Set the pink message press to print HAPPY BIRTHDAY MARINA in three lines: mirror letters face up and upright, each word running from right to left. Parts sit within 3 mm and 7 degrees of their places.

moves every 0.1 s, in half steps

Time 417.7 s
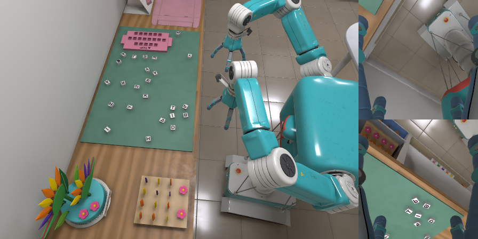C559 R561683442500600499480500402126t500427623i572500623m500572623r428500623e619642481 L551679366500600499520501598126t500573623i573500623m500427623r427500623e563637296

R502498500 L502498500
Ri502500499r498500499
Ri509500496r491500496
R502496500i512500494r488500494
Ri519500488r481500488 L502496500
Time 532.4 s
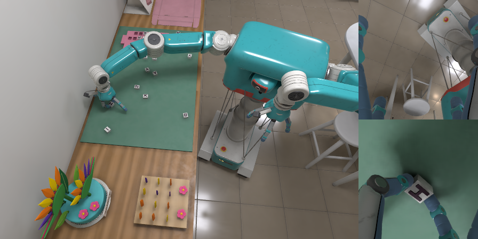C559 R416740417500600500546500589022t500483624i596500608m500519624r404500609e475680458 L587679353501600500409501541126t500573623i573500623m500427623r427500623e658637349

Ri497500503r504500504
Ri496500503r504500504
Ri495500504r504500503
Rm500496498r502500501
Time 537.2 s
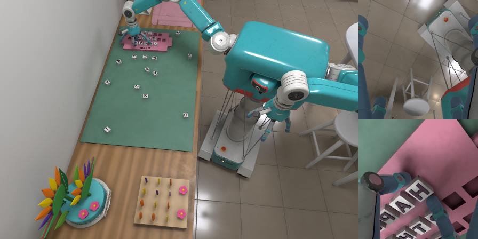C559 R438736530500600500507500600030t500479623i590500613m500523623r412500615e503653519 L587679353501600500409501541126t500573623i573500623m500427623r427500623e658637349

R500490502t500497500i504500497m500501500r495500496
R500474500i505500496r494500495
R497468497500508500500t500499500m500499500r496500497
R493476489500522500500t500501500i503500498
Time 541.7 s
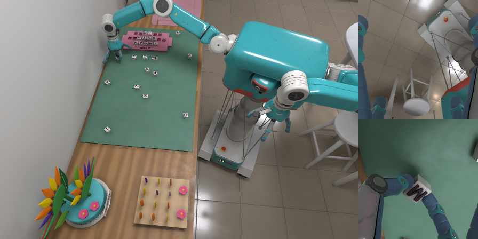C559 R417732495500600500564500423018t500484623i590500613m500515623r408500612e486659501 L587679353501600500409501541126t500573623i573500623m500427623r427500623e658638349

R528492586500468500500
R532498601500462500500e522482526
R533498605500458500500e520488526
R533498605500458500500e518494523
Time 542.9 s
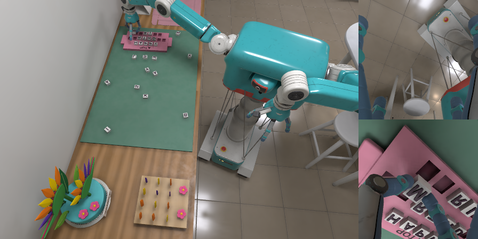C559 R435731552500600500600500490018t500484623i590500613m500515623r408500612e489661507 L587679353501600500409501541126t500573623i573500623m500427623r427500623e658638349

R508506525500492500500
hold
R501500506
hold
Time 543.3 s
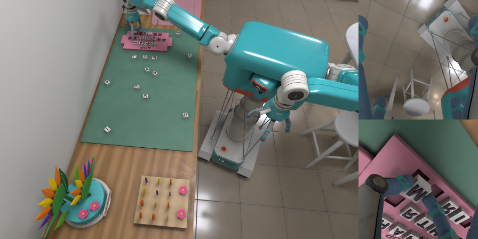C559 R436732555500600500600500494018t500484623i590500613m500515623r408500612e486665505 L587679353501600500409501541126t500573623i573500623m500427623r427500623e658637349

hold
R502504500
R502510500500502500500
R502512500
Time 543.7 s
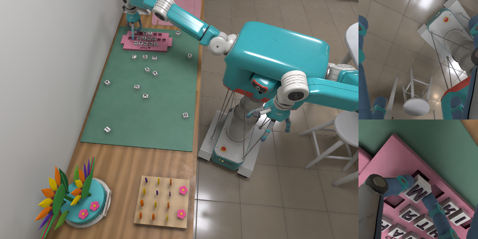C559 R436733555500600500600500493018t500484623i590500613m500515623r408500612e486665505 L587679353501600500409501541126t500573623i573500623m500427623r427500623e658637349

R500512502
R500508502
R500506502
R500504500
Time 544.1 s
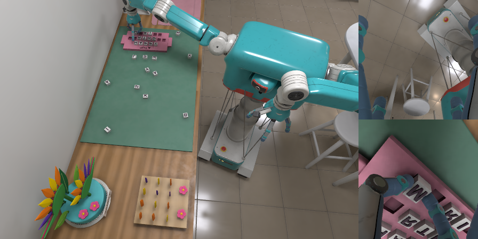C559 R436735555500600500600500493018t500484623i590500613m500515623r408500612e486667505 L587679353501600500409501541126t500573623i573500623m500427623r427500623e658637349

hold
hold
R502498501
hold
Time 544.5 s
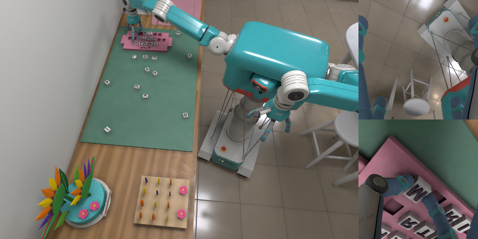C559 R436736555500600500600500493018t500484623i590500613m500515623r408500612e485667505 L587679353501600500409501541126t500573623i573500623m500427623r427500623e658637349

Rt500502499i499500501m500498499
Rt500501500i500500501m500499500
Rt500499500i500500499m500501500
Rt500498500i500500499m500502500
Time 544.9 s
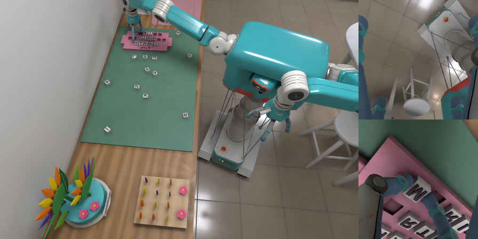C559 R436736555500600500600500493019t500483623i590500614m500516623r408500612e485667505 L587679353501600500409501541126t500573623i573500623m500427623r427500623e658637349

Rt500497500m500504500
Ri501500500
Ri502500499m500503500r498500499
Ri503500498r497500497
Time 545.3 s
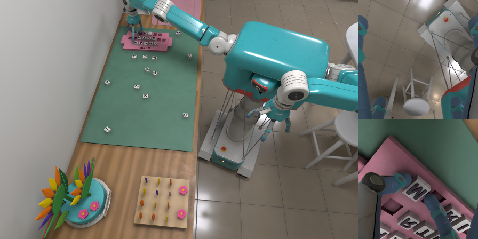C559 R436736555500600500600500493026t500480623i591500613m500519623r408500612e485667505 L587679353501600500409501541126t500573623i573500623m500427623r427500623e658637349

R500496500t500498500i504500497m500503500r497500497
R500482500i504500497m500502500
R500468498t500497500i503500497m500504500r498500498
R496472482498504500500t500489500m500511500r496500496
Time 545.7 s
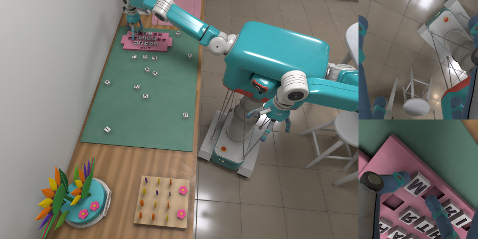C559 R436732555500600500600500493030t500478623i595500610m500522623r408500613e486665505 L587679353501600500409501541126t500573623i573500623m500427623r427500623e658637349

R493484461498510500500t500481500i501500499m500519500e512460497
R484494432500516500500t500476500m500525500
R477494403502520500500t500481500m500520500
R471494384500522500500
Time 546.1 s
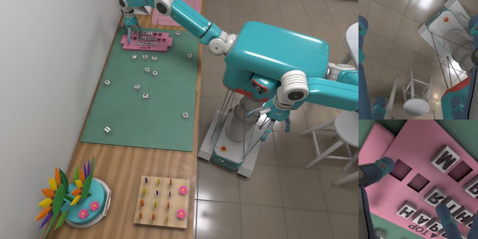C559 R433731541500600501598500483077t500454624i596500608m500544624r408500612e490655504 L587679353501600500409501541126t500573623i573500623m500427623r427500623e658637349

R470496382498524500500
R471498384498524500500
R472498381498524500500
R472498381500526500500
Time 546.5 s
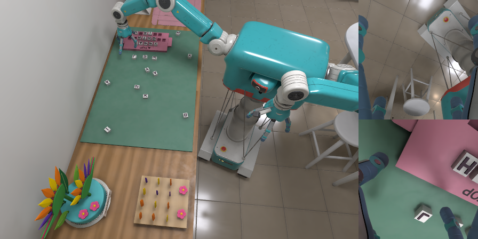C559 R426730516500600500594500466086t500450624i596500608m500549623r408500612e491650500 L587679353501600500409501541126t500573623i573500623m500427623r427500623e658637349

R471498384500526500500
R471498384498526500500
R471496384498524500500
R472496381498524500500
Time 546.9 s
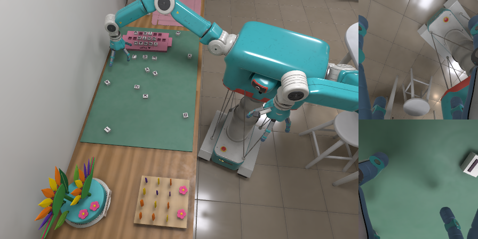C559 R420731490500600501586500449086t500450624i596500608m500549623r408500612e488653497 L587679353501600500409501541126t500573623i573500623m500427623r427500623e658637349

R472498381500524500500
R472498381500524500500
R470496382498524500500
R472496389498524500500
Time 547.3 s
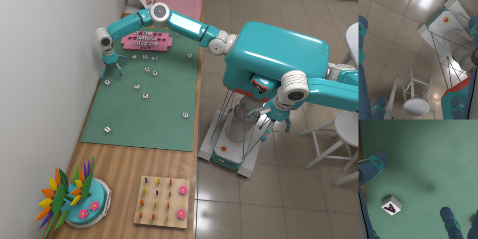C559 R414731465501600500576500435086t500450624i596500608m500549623r408500612e480671493 L587679353501600500409501541126t500573623i573500623m500427623r427500623e658637349

R475496403500520502500
R481498426502514501500
R488502449500510502500
R495502477
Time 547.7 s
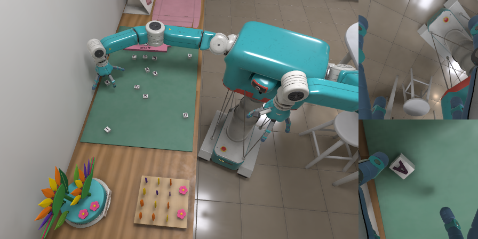C559 R410732448500600500567500426086t500450624i596500608m500549623r408500612e475682479 L587679353501600500409501541126t500573623i573500623m500427623r427500623e658637349

hold
hold
R500496500
hold
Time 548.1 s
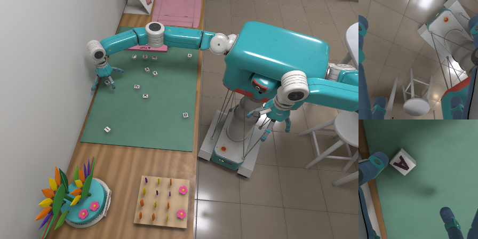C559 R410732448500600500567500425086t500450624i596500608m500549623r408500612e475682478 L587679353501600500409501541126t500573623i573500623m500427623r427500623e658637349

hold
R501514504
R503528503
R503532503
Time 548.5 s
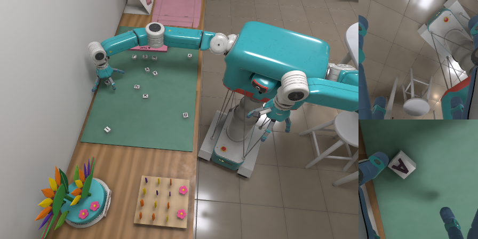C559 R410735448500600500567500425086t500450624i596500608m500549623r408500612e475683479 L587679353501600500409501541126t500573623i573500623m500427623r427500623e658637349

R500526502t500504500m500496500
R500514502t500512500m500488500
hold
Rt500510500m500488500
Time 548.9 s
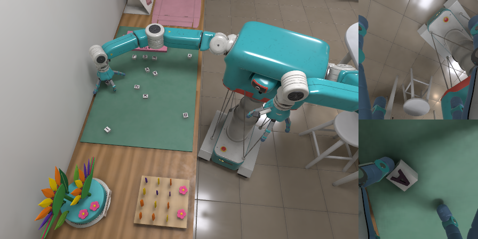C559 R410739448500600500567500425069t500459624i596500608m500541624r408500612e475685479 L587679353501600500409501541126t500573623i573500623m500427623r427500623e658637349

Rt500513500m500488500
R502498500t500513500m500487500
Rt500514499m500487499
Rt500514499m500487499
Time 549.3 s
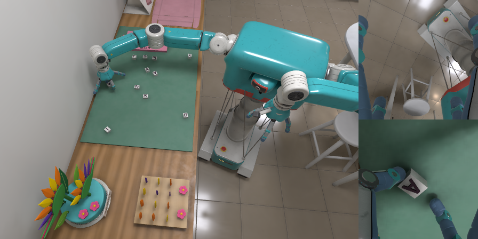C559 R410739448500600500567500425040t500474624i596500608m500527623r408500612e475685479 L587679353501600500409501541126t500573623i573500623m500427623r427500623e658637349

Rt500512500m500487500
Rt500502499m500497499
Rt500503499i497500503m500495499r498500498
Rt500504498m500495498r498500499
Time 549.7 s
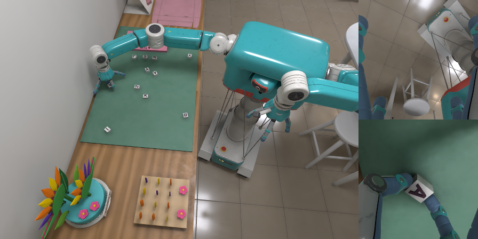C559 R410739448500600500567500425024t500482623i596500609m500519623r408500612e475685479 L587679353501600500409501541126t500573623i573500623m500427623r427500623e658637349

Ri495500504r499500499
Ri497500502
Rt500503499i498500501
Ri498500502r502500502
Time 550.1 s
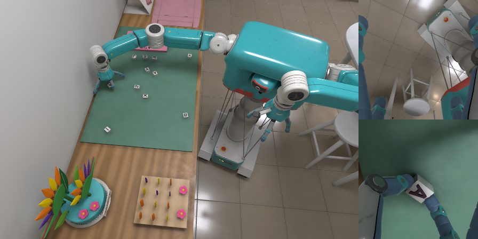C559 R410739448500600500567500425022t500483623i591500612m500519623r408500612e475685479 L587679353501600500409501541126t500573623i573500623m500427623r427500623e658637349

Rr503500502
R500494502
R500478502i501500499r501500500
R501462504m500495498r501500500
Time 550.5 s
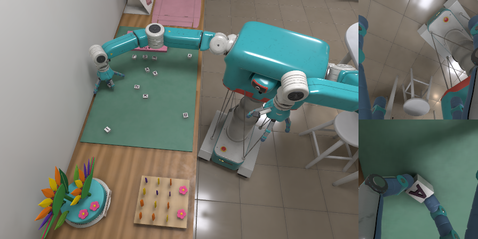C559 R410737448500600500567500425022t500483623i590500614m500519623r411500614e475684479 L587679353501600500409501541126t500573623i573500623m500427623r427500623e658637349

R507458521500504500500
R516464541500508500500
R524478575500514500500
R531492599500520498500
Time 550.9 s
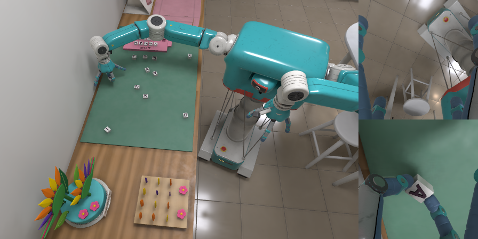C559 R413731456499600500562501422022t500483623i589500614m500519623r411500614e478676489 L587679353501600500409501541126t500573623i573500623m500427623r427500623e658637349

R537498613500524498500
R537498617500526498500e547384524
R538498618500526500500e543404507
R536496621498528500500e537430508
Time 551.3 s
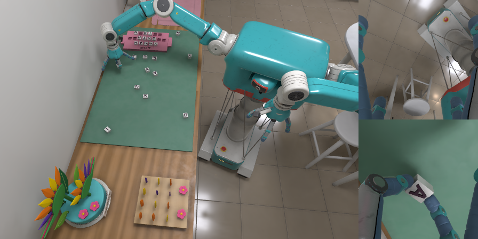C559 R420730480500600500548500412022t500483623i589500614m500519623r411500614e487654496 L587679353501600500409501541126t500573623i573500623m500427623r427500623e658638349

R539498622500526498500
R538498618500526498500
R538500618501526498500
R538500618502524500500
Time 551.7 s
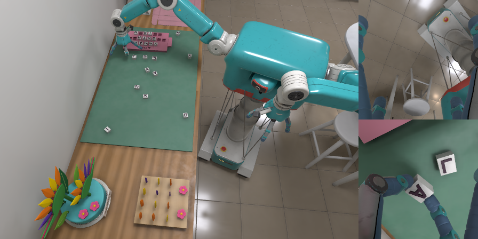C559 R428730506500600500529500404022t500483623i589500614m500519623r411500614e493646498 L587679353501600500409501541126t500573623i573500623m500427623r427500623e658637349

R538500618502524500500
R538498618500526500500
R535498617500526500500
R535498615501524498500
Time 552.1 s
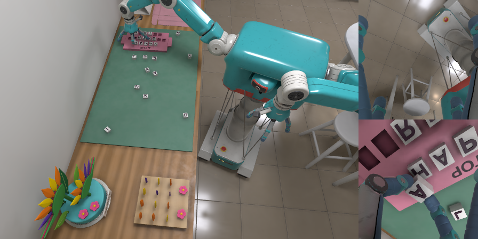C559 R436730531499600500511500401022t500483623i589500614m500519623r411500614e494646502 L587679353501600500409501541126t500573623i573500623m500427623r427500623e658637349

R533500607501522498500
R530500596502520500500
R523502573500514500500
R516504550500510500500
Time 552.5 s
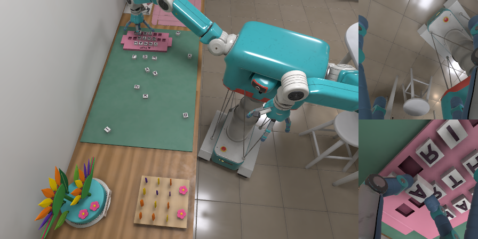C559 R442730549500600500497500400022t500483623i589500614m500519623r411500614e492652505 L587679353501600500409501541126t500573623i573500623m500427623r427500623e658637349

R508504525502506500500
hold
hold
hold
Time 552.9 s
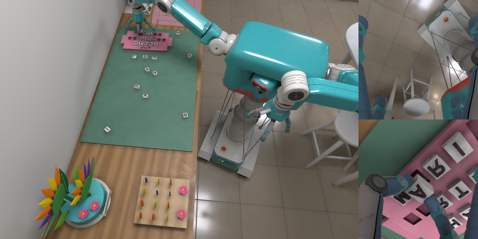C559 R444731554500600500494500400022t500483623i589500614m500519623r411500614e491654505 L587679353501600500409501541126t500573623i573500623m500427623r427500623e658637349

R498506500500504500500
R498512500500508500500
R498514500
R498510500
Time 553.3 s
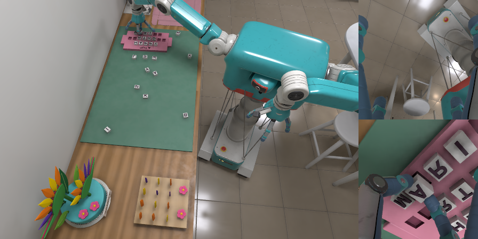C559 R443734554500600500490500400022t500483623i589500614m500519623r411500614e490656505 L587679353501600500409501541126t500573623i573500623m500427623r427500623e658637349

R500510500
R502508500
R502504501
hold
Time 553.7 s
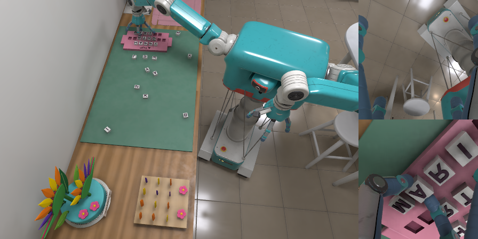C559 R443736554500600500491500400022t500483623i589500614m500519623r411500614e490657505 L587679353501600500409501541126t500573623i573500623m500427623r427500623e658637349

hold
hold
Rt500501499i502500499m500497499
Rt500501500i501500500m500499500
Rt500499500m500502500
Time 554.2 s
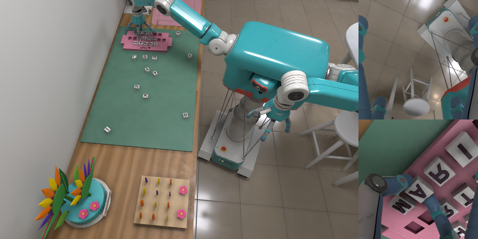C559 R443736554500600500491500400022t500483623i590500614m500519623r411500614e490657505 L587679353501600500409501541126t500573623i573500623m500427623r427500623e658637349

Rt500497500m500503500
Rt500496500m500504500
Rm500502500r499500499
Rt500498500i505500496r496500497
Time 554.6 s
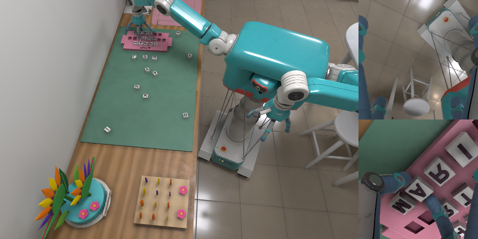C559 R443736554500600500491500400030t500479623i588500615m500522623r411500614e490657505 L587679353501600500409501541126t500573623i573500623m500427623r427500623e658637349

Ri504500497r494500496
R500490500t500498500m500502500r494500496
R500474500t500498500i504500497
R502462491t500498500i504500497
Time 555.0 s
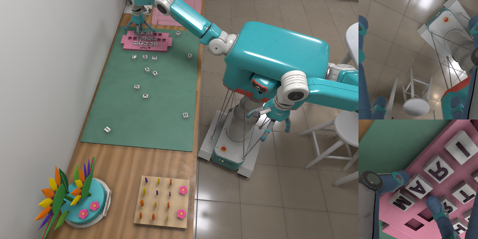C559 R443733554500600500491500400033t500477623i592500612m500523623r405500609e490655505 L587679353501600500409501541126t500573623i573500623m500427623r427500623e658637349

R506460472r499500499
R512468446t500499500i503500497
R516482420
R518492399
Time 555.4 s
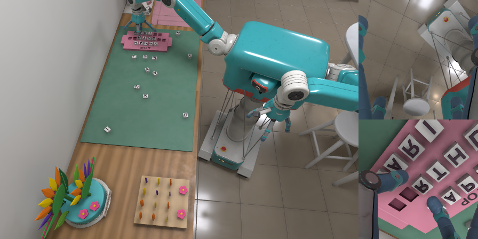C559 R445727543500600501491501400035t500476623i595500609m500524623r404500608e496643502 L587679353501600500409501541126t500573623i573500623m500427623r427500623e658637349

R519494389
R520490391
R520484399
R516484418
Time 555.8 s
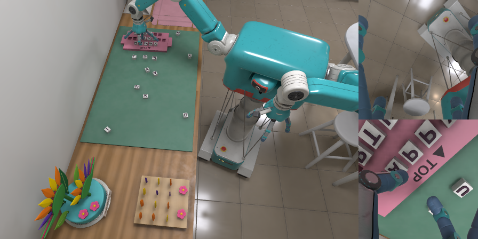C559 R449726519500600501491501400035t500476623i596500608m500524623r404500608e503632494 L587679353501600500409501541126t500573623i573500623m500427623r427500623e658637349

R511488442
R506492466
hold
R500498498498502500500
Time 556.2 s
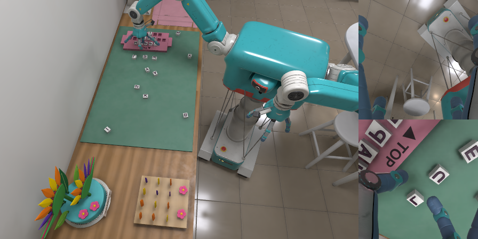C559 R451724511500600501491501400035t500476623i596500608m500524623r404500608e505629490 L587679353501600500409501541126t500573623i573500623m500427623r427500623e658637349

hold
R500498502
B502500505
B510500519
